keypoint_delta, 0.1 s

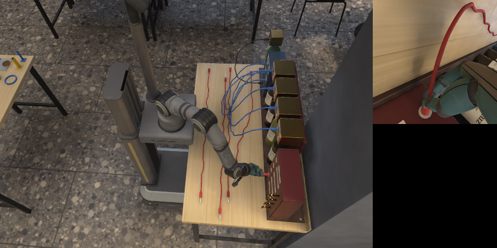R 310 1409 554, 84 46 -29, 8 43 90, 1, tips 14 33 104, 19 44 106, 7 49 106. Base. Camera 1476, -5 85 52, 100 5 0

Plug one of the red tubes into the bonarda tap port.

R505500500500501503500497495t505537477i496474485m497483491 B500500500
